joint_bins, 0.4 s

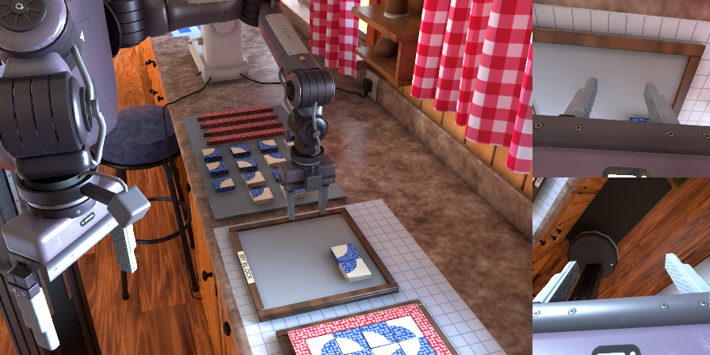R joints -21 140 24 102 -72 43 130, 468 -336 361, 0 0 -100, 0 -100 0, 110. L joints 91 55 -113 100 -68 -4 86, 460 281 70, 1 0 -100, 75 66 1, 60. Torso joints 904. Base. Camera 826 -625 762, -39 76 -53, 90 44 -2

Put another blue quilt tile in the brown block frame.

128 128 128 128 128 128 128 255 127 189 124 183 126 105 118 138 128 128 128 128
